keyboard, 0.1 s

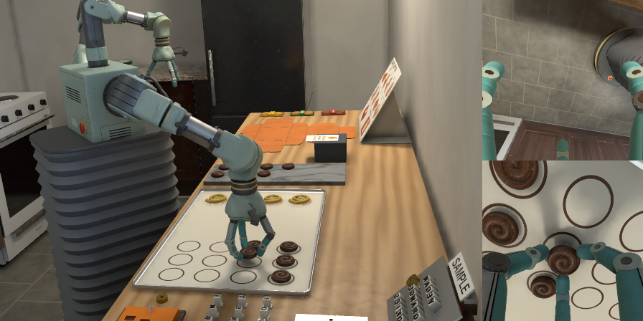R -26 616 1227, 0 100 0, -96 -1 28, 40, tips 0 -27 146, 25 14 146, -24 14 146. L -342 404 2404, 0 100 0, 53 0 -85, 142, tips 0 82 147, 71 -41 147, -71 -41 147. Base. Camera 651, -2 31 95, 100 7 0

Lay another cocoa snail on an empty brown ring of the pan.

R> f5 x15
